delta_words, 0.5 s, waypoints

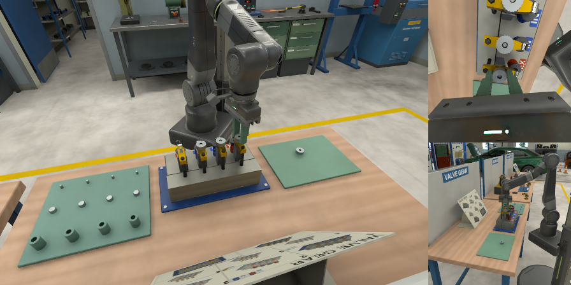R 72 397 517, 0 100 0, -47 0 88, 29. Base. Camera 561, -1 63 78, 100 1 0

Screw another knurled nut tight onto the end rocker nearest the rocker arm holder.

R right 0 cw 69 close 4 B500500500
